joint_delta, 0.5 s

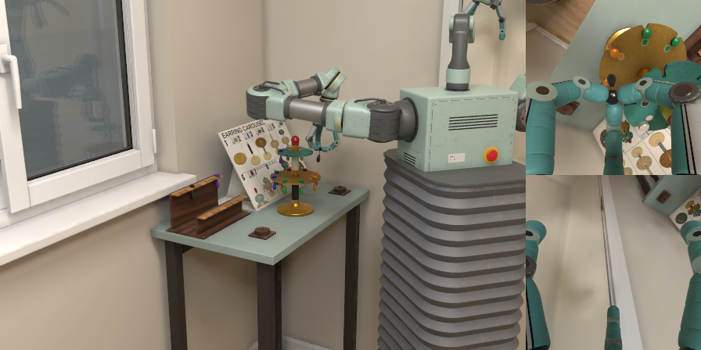R joints 2 146 75 101 -79 131 155, 208 -161 615, 42 0 -91, 65 70 30, 142, tips 0 -82 147, 71 41 147, -71 41 147. L joints 97 55 -83 130 -133 133 138, 384 277 218, 5 16 -99, -39 91 13, 10, tips 0 13 131, 13 -7 132, -10 -5 131. Torso joints 393. Base. Camera -1546 959 729, 93 -24 -28, -25 -97 -2

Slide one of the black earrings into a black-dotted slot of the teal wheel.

R500499500500500500500500 L499492486459486490479490t500496497i493506494m507503496
